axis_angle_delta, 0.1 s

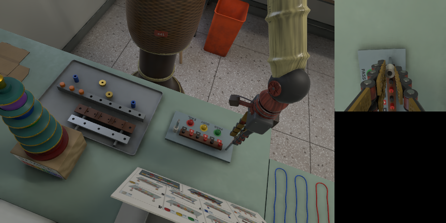R 690 293 122, -1 0 -100, 96 -26 0, 15. Base. Camera 1016 -1 743, -53 8 -84, -6 99 13

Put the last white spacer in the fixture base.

position: 0.0 -0.1 -0.6; rotation: 0.78 -0.62 -0.09 0.1; gripper: 0.1
base: 0.0 0.0 0.0
